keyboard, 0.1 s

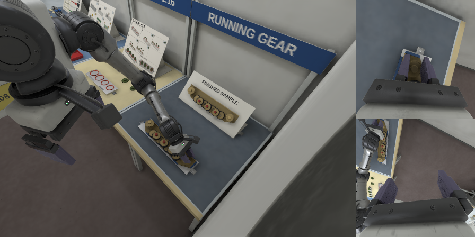R -163 263 186, 6 100 3, -26 5 -97, 94. L 87 736 389, 54 74 -40, -59 -1 -80, 27. Base. Camera 799, 4 76 65, 100 -5 0

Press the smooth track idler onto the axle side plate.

-
